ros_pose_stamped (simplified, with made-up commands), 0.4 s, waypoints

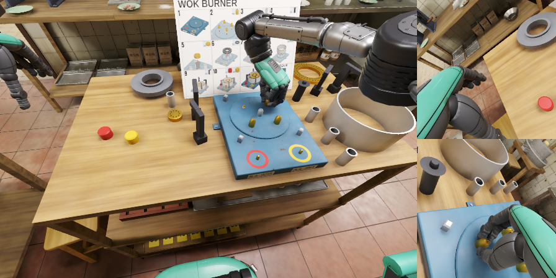R 563 -290 56, -2 1 -100, -73 -68 1, 8, tips 15 33 124, 25 57 125, 6 56 125, -10 43 56, -22 42 51. L 542 298 179, 0 0 -100, -100 -2 0, 96, tips 15 12 123, 21 -106 124, 4 -106 125, -13 -107 122, -28 -104 102. Base. Head -10 42. Camera 147 -14 422, 61 -13 -78, -17 -99 3
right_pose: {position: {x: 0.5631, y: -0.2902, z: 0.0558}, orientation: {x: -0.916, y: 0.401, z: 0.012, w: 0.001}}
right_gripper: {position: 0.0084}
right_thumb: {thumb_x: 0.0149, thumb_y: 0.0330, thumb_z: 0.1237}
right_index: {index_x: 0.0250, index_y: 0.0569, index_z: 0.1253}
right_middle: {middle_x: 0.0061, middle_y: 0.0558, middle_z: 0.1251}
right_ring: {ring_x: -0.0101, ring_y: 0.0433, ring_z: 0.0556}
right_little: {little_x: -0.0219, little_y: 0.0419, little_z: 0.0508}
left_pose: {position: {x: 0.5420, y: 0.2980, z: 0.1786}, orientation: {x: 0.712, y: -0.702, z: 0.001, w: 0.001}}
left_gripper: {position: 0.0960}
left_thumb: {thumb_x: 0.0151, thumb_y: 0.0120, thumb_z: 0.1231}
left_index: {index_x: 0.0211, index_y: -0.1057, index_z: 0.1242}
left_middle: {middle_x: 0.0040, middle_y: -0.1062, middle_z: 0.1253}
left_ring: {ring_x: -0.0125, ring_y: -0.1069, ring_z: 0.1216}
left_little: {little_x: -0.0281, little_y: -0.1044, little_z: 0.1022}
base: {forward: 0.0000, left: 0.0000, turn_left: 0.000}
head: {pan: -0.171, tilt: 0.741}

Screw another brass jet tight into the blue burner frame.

right_pose: {position: {x: 0.5658, y: -0.2903, z: 0.0576}, orientation: {x: -0.939, y: 0.343, z: 0.009, w: 0.001}}
right_gripper: {position: 0.0135}
right_thumb: {thumb_x: 0.0146, thumb_y: 0.0300, thumb_z: 0.1239}
right_index: {index_x: 0.0245, index_y: 0.0597, index_z: 0.1259}
right_middle: {middle_x: 0.0073, middle_y: 0.0587, middle_z: 0.1259}
right_ring: {ring_x: -0.0102, ring_y: 0.0436, ring_z: 0.0555}
right_little: {little_x: -0.0215, little_y: 0.0419, little_z: 0.0507}
left_pose: {position: {x: 0.5423, y: 0.2980, z: 0.1785}, orientation: {x: 0.712, y: -0.702, z: 0.000, w: 0.001}}
base: {forward: -0.0001, left: 0.0000, turn_left: 0.000}
